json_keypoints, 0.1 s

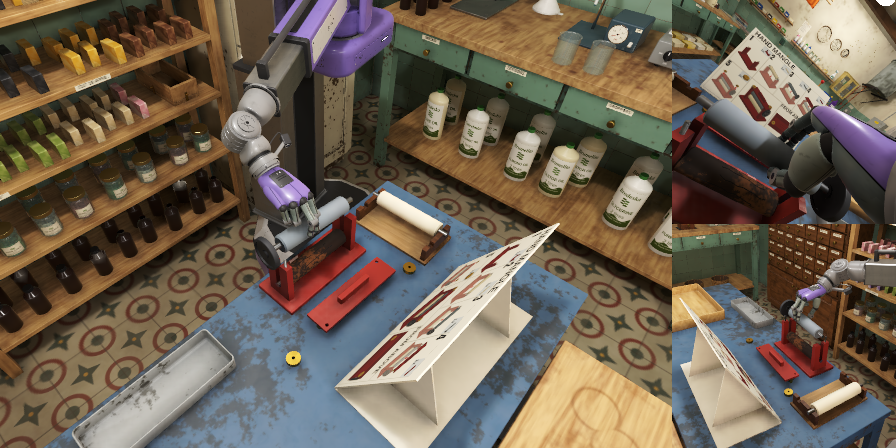R 357 -621 163, 32 -8 -94, 92 -23 33, 34, tips 15 22 122, 23 70 123, 6 70 123, -8 28 68, -17 31 58. Base. Camera 747 -1151 852, -36 59 -72, 85 53 2
{"arm": {"points": [318.5, -612.1, 276.4, 332.8, -615.2, 154.4, 381.9, -627.3, 172.1], "thumb": [14.9, 21.7, 122.0], "index": [23.2, 70.3, 122.7], "middle": [6.0, 70.3, 122.7], "ring": [-7.8, 28.4, 67.6], "little": [-16.7, 30.6, 58.4]}, "base": [0.0, 0.0, 0.000]}

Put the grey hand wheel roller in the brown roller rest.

{"arm": {"points": [354.1, -571.6, 302.0, 357.8, -571.8, 180.5, 391.9, -588.8, 187.8], "thumb": [18.1, 54.4, 109.5], "index": [21.6, 54.5, 118.8], "middle": [5.4, 53.6, 116.0], "ring": [-7.8, 28.0, 64.6], "little": [-16.5, 30.5, 57.9]}}
